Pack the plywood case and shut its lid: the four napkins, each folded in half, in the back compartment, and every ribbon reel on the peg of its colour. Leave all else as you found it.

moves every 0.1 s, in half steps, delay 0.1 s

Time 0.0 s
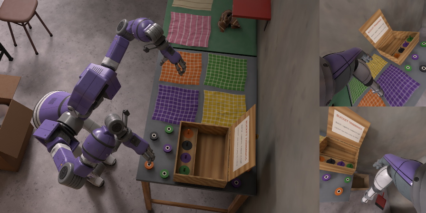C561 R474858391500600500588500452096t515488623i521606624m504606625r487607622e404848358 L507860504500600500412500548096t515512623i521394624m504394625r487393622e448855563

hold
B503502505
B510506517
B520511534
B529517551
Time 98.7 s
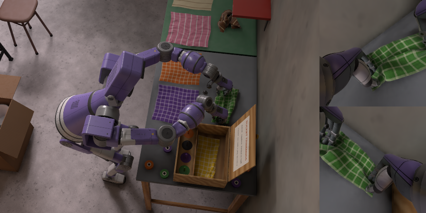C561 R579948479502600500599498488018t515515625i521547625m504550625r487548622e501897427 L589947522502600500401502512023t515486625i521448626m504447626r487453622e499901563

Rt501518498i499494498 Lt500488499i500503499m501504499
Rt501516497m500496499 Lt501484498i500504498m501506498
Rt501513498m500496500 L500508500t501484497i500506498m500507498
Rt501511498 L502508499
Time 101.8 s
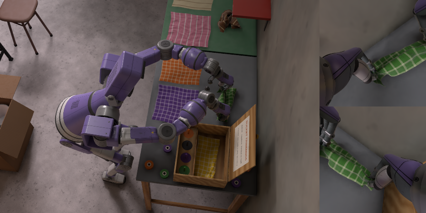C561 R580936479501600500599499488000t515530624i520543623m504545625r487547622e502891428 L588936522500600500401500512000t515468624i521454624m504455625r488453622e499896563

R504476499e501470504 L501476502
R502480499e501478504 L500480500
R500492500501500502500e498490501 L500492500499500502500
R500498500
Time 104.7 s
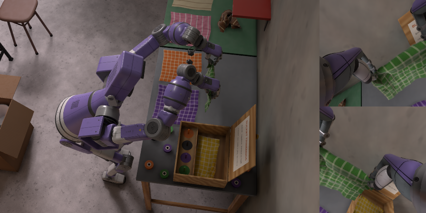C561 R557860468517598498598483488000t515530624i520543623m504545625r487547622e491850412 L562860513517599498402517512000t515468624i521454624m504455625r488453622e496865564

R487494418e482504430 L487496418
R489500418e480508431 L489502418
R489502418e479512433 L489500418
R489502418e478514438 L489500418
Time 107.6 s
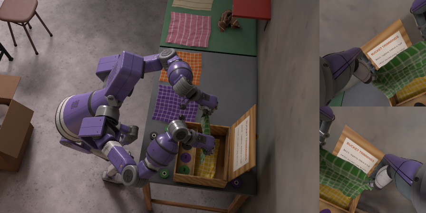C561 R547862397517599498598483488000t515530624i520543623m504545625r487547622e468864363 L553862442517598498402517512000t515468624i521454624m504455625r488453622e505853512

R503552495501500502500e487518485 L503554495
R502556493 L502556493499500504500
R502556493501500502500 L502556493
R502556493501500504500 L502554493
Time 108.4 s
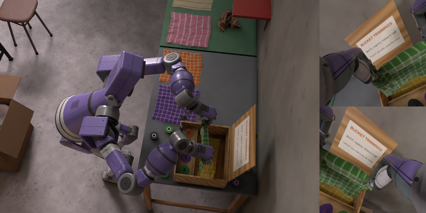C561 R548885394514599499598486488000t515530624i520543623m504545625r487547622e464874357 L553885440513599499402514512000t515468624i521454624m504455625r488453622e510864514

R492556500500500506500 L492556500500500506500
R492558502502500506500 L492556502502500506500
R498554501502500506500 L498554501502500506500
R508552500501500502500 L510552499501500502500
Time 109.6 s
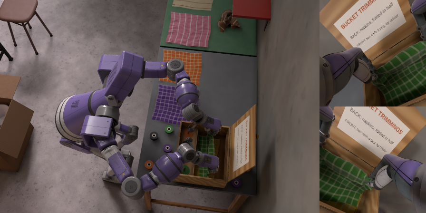C561 R560916394517599498598483488000t515530624i520543623m504545625r487547622e465886357 L565916439517599498402517512000t515468624i521454624m504455625r488453622e513881517

R534542501497500490500 L535540500499500490500
R529536500498500492500 L529538500498500492500
R525530499500500492500 L525532501498500492500
R519522501500500494500 L519524501
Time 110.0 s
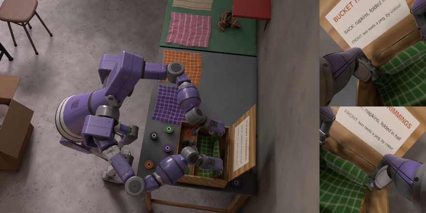C561 R567924394523597497597477488000t515530624i520543623m504545625r487547622e468891359 L572924440523597497403523512000t515468624i521454624m504455625r488453622e514887516

R513516501499500496500 L515516500499500496500
R508508500
hold
hold
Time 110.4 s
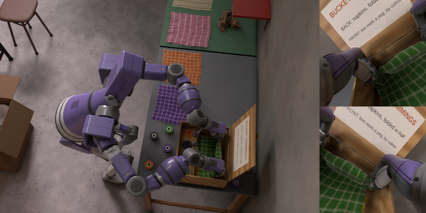C561 R569927394525597497596475488000t515530624i520543623m504545625r487547622e469893360 L575927440525597497404525512000t515468624i521454624m504455625r488453622e514889516

hold
R494502502501500502500 L494502502501500502500
R486504502502500506500 L486504502502500506500
R480504502501500512500 L478504502503500512500
R476504503502500516500 L472504504502500516500e501490502
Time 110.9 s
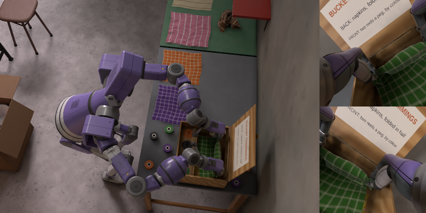C561 R567927395522597497597477488000t515530624i520543623m504545625r487547622e469893359 L573927440522597497403522512000t515468624i521454624m504455625r488453622e514889517

R472508504502500516500 L470506504502500516500
R470510504502500516500 L470510504502500516500
R472508504503500518500 L470510502503500518500
R472508504504500520500 L470510504504500520500
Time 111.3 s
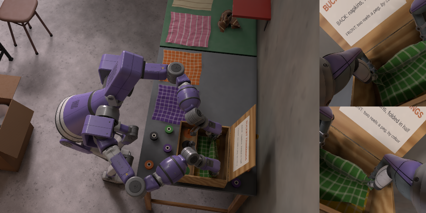C561 R561929396511599499599489488000t515530624i520543623m504545625r487547622e468892359 L566929441511599499401511512000t515468624i521454624m504455625r488453622e514888517

R472510504502500520500e502488501 L470510504504500520500
R472512504501500518500 L470512504501500518500
R474512505502500516500 L476510503501500516500
R478510504502500514500 L480510504502500514500
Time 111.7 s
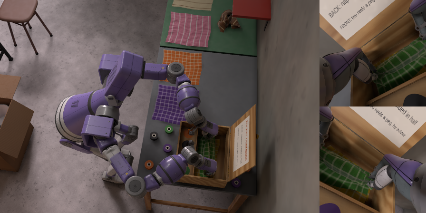C561 R555931396497600500599503488000t515530624i520543623m504545625r487547622e468890359 L559931442497600500401497512000t515468624i521454624m504455625r488453622e514889517

R486506502501500510500 L484506501503500510500
R490504501500500508500 L488506501502500508500
hold
hold
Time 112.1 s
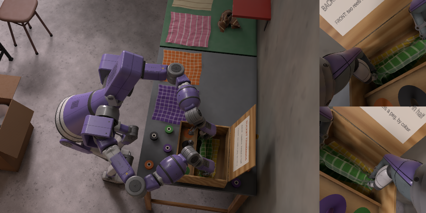C561 R551933397490599501599510488000t515530624i520543623m504545625r487547622e468890359 L556933442490599502401490512000t515468624i521454624m504455625r488453622e514890517

R500500500
hold
R500502500
R500506500 L500504500
R500510500 L500510500499500498500
R502516499499500498500 L500516500
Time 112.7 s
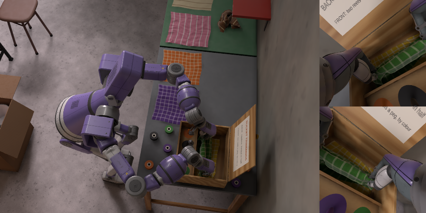C561 R551933397490599501599510488000t515530624i520543623m504545625r487547622e468890359 L556933442490599502401490512000t515468624i521454624m504455625r488453622e514890517

R502522499501500496500 L502520499499500498500
R502524499501500496500 L502522499499500496500
R504522499500500494500 L502522499498500494500
R504522499498500492500 L502522499498500492500
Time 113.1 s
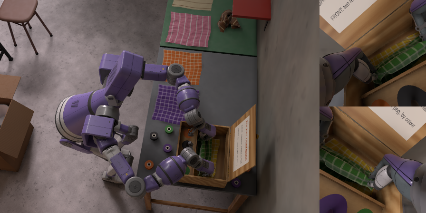C561 R552937397492600501599508488000t515530624i520543623m504545625r487547622e467892358 L556937442492600501401492512000t515468624i521454624m504455625r488453622e513892517

R504522499498500492500 L504522499498500492500e500504508
R502518499500500494500 L504520499498500494500e501504504
R502514499501500496500 L504514499498500494500
R502506499
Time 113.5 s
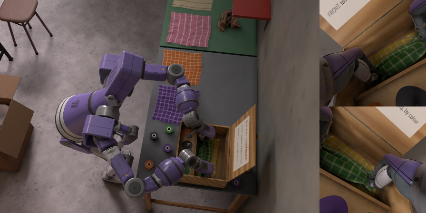C561 R553942397497600501599503488000t515530624i520543623m504545625r487547622e466895358 L557941442497600500401497512000t515468624i521454624m504455625r488453622e513894518

R501502502499500498500
R500502500
Re500494500
hold
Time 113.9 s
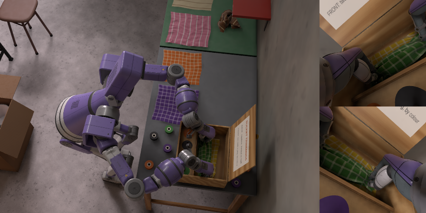C561 R553942397499600501599501488000t515530624i520543623m504545625r487547622e466895358 L557942442499600499401499512000t515468624i521454624m504455625r488453622e513895519

hold
R500500500
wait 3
R500502500 L500502500
hold
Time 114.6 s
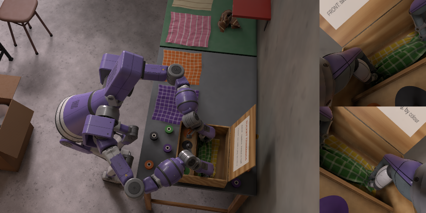C561 R553942397499600501599501488000t515530624i520543623m504545625r487547622e466894358 L557942442499600499401499512000t515468624i521454624m504455625r488453622e513894519

hold
R500502500 L500502500
hold
R500502500
R500502500
hold
R500502500
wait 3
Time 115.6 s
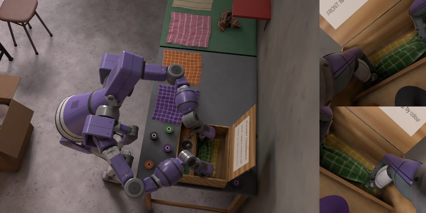C561 R553943397499600501599501488000t515530624i520543623m504545625r487547622e466895358 L557943442499600499401499512000t515468624i521454624m504455625r488453622e513895519

hold
R500502500 L500502500
hold
R500504500
L500502500
R500504500
hold
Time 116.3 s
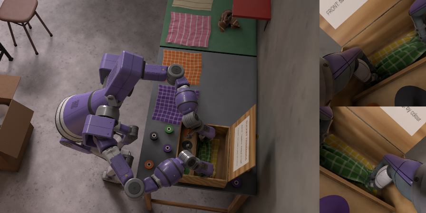C561 R553944397499600501599501488000t515530624i520543623m504545625r487547622e466895358 L557943442499600499401499512000t515468624i521454624m504455625r488453622e513895519

L500502500
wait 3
Rt501504499i501505502m500505501r499506501 Lt500498500i500498501m500495501r499494501
Rt500489501i502527506m500523503r498522503 Lt500513501i501477504m499477503r499481503
Rt500476500i501540503m499540502r499539501 Lt500526501i501458503m500459503r499465502
Rt500472500i500541501m500540500 Lt500529500i500463501m500459500r499463499
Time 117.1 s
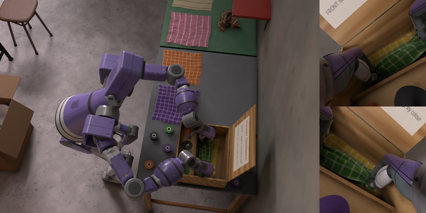C561 R553944397499600501599501488005t515530624i521550625m503551626r486554623e466895358 L557943442498600499401499512004t515469624i521450625m504449626r487447623e513895519

Ri499525497m501528497r502520498 Lt500520500i499479498m501475498r501474497
Ri499515496m502518496r502511498 Li499489497m501489497
Ri500505498m501507498 Lt500507500r501495499
Rm500501500 Lt499506499
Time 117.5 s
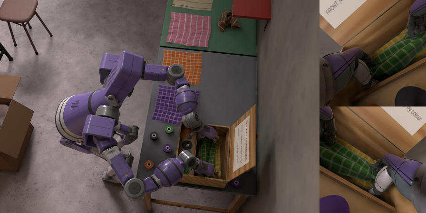C561 R553944397499600501599501488072t515503624i521589626m504592625r487588623e466895358 L558943442499600500401499512067t516494625i521414626m504410626r487411622e513895519

Rm499497501 Lt499507499i500498500
hold
Lt499509498
R500500500
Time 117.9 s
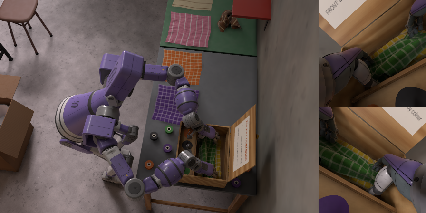C561 R553944397499600501599501488074t515503624i521592625m504592625r488592622e466895358 L558943442499600499401499512070t516494625i521409625m504408625r487409622e513895519

R500502500 Lt499510498
R502502499 L500498500t498511499
R504502499 L502498499
R506502500 L504500499
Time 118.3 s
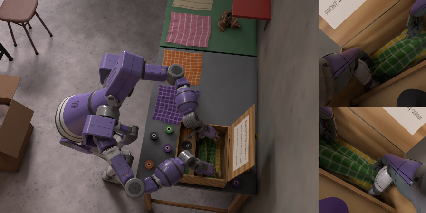C561 R553944397499600501599501488074t515502624i521592625m504592625r488592622e466895358 L558943442499600500401499512074t515497624i521409625m504408625r487409622e513895518

R506504500 L504500499t499505499
R506504498 L506500498t501495501i500503500m500501500r500505500
R506504498 L506500498t501488501i500505500m500503500
R506504498m501500501 L506500500t501485501i500506500
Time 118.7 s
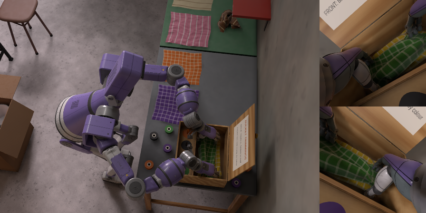C561 R554945396499600501599501488074t515502624i521591625m504591625r488592622e467895358 L559943442499600499401499512080t514504624i521409625m504409625r487409622e513895518

R506502500m501501501 L506500500t501499500i500498500m500499500r500498500
R506502500 L506500498t500504500r500495500
R506504500 L506500498i500495500
R506504498 L506500498
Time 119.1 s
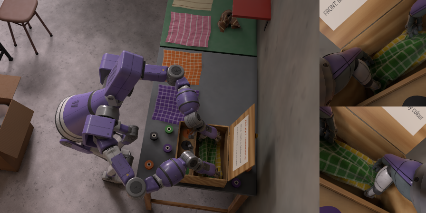C561 R556945396499600500599501488073t515502624i521591625m504590625r488592622e467896359 L560943441498600499401499512070t515495625i521411625m504409625r487411622e513895518

R506504498m500503500 L508502498
R506502498 L508502498
R506502500 L506504498
R506504500m499503501 L506502500
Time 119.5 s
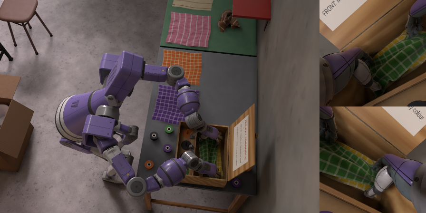C561 R557945396499600501599501488074t515502624i521591625m505591625r488592622e468896359 L561943441498600499401499512074t515498625i521409625m504409625r487408622e513895517

R506504498 L506502500
R506502498 L506502500
R506504498 L506504498
R506504498 L506504498
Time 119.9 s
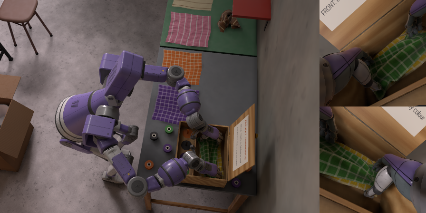C561 R558944396499600501599501488074t515502624i521591625m504591626r488592622e469896360 L562944441499600499401499512074t515498625i521409625m504409625r487408622e513895516

R506504498 L506504498
R506502500 L506504500
Rm500502500 L506502500
R502504499
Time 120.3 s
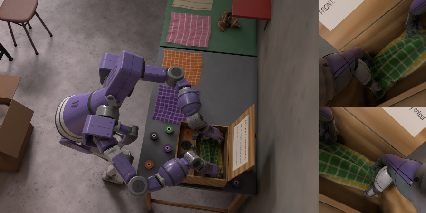C561 R559944396499600501599501488074t515502624i521591625m504592626r488592622e470896361 L564944441499600499401499512074t515498625i521409625m504409625r487408622e513896516

hold
hold
R502496499m501502500 L500496500502500499500
R502490499 L502488499
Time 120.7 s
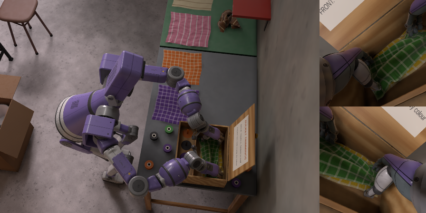C561 R560944396499600501599501488074t515502624i521591625m504592625r488592622e470896361 L564944441499600500401499512074t515498625i521409625m504409625r487408622e513896516

R502480499 L504478499
R499472498m500499500 L504472499499500498500
R500462500498500499500 L504464499
R502458499m499498500 L504460499
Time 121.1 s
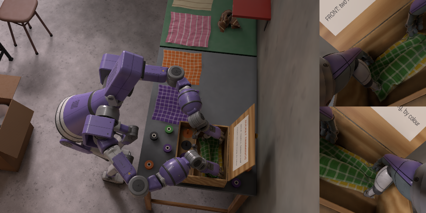C561 R560940396499600500599501488075t515502624i521591625m504593625r488592622e470894361 L565940441500600500401500512074t515498625i521409625m504409625r487408622e513894515

R502454499 L504456499
R500456500m500499500 L502456499502500499500
R500456500 L500456500
R500456500 L500456500
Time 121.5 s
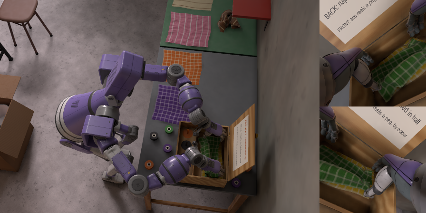C561 R560930396499600499599501488074t515502624i521591625m504592625r488592622e471891361 L565930441500600501401500512074t515498625i521409625m504409625r487408622e514890514

R500466500 L500466500e499476502
R500474500 L500474500
R500486500 L500486500
hold
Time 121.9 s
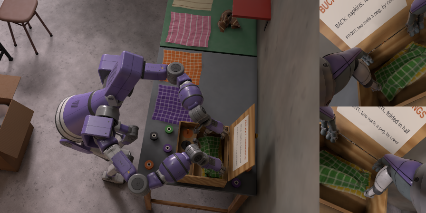C561 R560924396499600499599501488074t515502624i521591625m504591625r488592622e471889361 L565924441500600501401500512074t515498625i521409625m504409625r487408622e513885514

hold
hold
R499506502500498500500t500507500i500492500m500494500r500495500 L496506499t500496500i500505500m500506500r500505500
R497510503t500512500i500487500m500489500r500489500 L491512498t500490500i500511500m500511500r500511500
R495518504502496499500t500513500i500486500m500488500r500489500e492500494 L489518499500502500500t500490500i500512500m500512500r500512500
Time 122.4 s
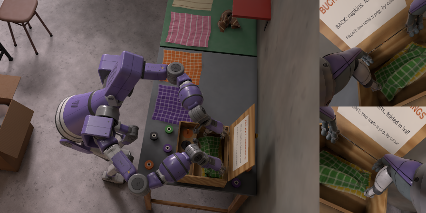C561 R560924396499600499599501489068t515505624i521588625m504589625r488589622e472889361 L565924441500600501401500512070t515496625i521411625m504411625r487411622e513885514

R493522504502496499500t500510500i500494500m500489500r500489500 L487522499t500490500i500511500m500511500r500511500
R491524505500496500500t500503500i500495500m500495500r500495500 L483526499498502501500t500491500i500505500m500505500r500505500
R491524507500494500500t500502500m500496500r500496500 L482526497498502501500t500498500i500504500m500504500r500504500
R491526507t499500500i500499500m500499500 L485524498t500497500
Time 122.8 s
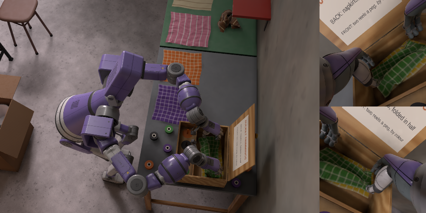C561 R558929397499600500600501492046t515516624i521577625m504577625r488578622e470889360 L562929440500600500401500514046t515484625i521423625m504423625r487423622e514887515

R493526506502496499500t500505499i500497500m500498499 L485524498500502500500t500500499m500501500
R493526504500496500500t499500500i500500501m500499500 L487526499500504500500t500494499i500504500m500502500
R495526504500494500500t500504500i500497500m500498500 L491528498t500499500i500501500m499500500
R496528501t500500501i500501500m500501500 L494528500t500499500i500499500
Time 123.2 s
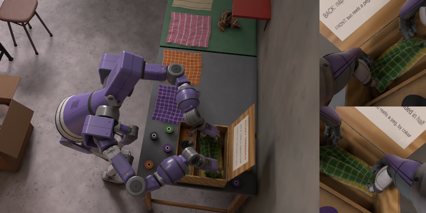C561 R557934398500600500600500495042t515518624i521575626m504575625r488576622e469892359 L559934440500600500401500516041t515481624i521426625m504425625r487424622e514891517

R498528501500496500500m500501500 L494530500500502500500i500498500m500499500
R498524501t500499500 L496526501
R500520500500498500500 L498520501
R500516500 L498516501
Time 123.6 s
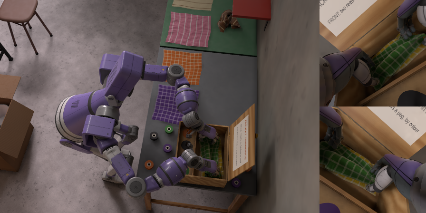C561 R556939398500600500600500498042t515519625i521575625m504576625r488576622e468894359 L558940440500600500401500517042t515481624i521425626m504424625r487424622e513894518

R500512500 L500512500
L500506500e501496502
hold
hold
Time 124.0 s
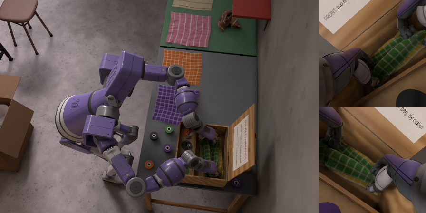C561 R556942398500600500600500498042t515518624i521576625m504576625r488576622e468895359 L558942440500600500401500517042t515481624i521425626m504424625r487424622e513895518

hold
Rt500503500i500498500m500497500r500497500 Lt500498500i500503500m500503500r500503500
Rt500505500i500496500m500495500r500494500 Lt500495500i500505500m500505500r500505500
Ri500496500 Li500505500r500505500
Rt500504500i500495500m500495500r500494500 Lt500496500i500505500m500505500r500505500
